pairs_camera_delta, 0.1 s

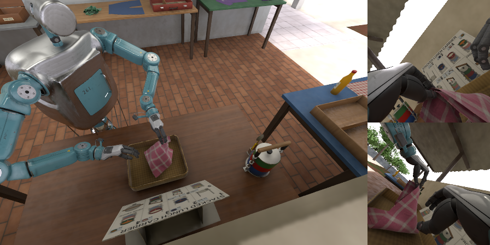R -250 167 812, 70 45 56, 71 -41 -57, 44, tips 15 17 124, 21 76 125, 4 77 126. L -105 92 810, 32 91 27, -40 -13 91, 0, tips 15 -38 126, 21 -51 126, 4 -51 126. Base. Camera 1664, 1 -62 -79

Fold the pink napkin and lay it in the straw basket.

R: position x=-9 y=+7 z=-14 rotation rx=-0.9 ry=-3.0 rz=-3.6 grip=-1 thumb thumb_x=+0 thumb_y=+0 thumb_z=+0 index index_x=+0 index_y=+0 index_z=+0 middle middle_x=+0 middle_y=+0 middle_z=+0 | L: position x=-10 y=-21 z=-18 rotation rx=+0.0 ry=-1.9 rz=-2.4 thumb thumb_x=+4 thumb_y=-31 thumb_z=-14 index index_x=-2 index_y=+21 index_z=-10 middle middle_x=+0 middle_y=+10 middle_z=-5
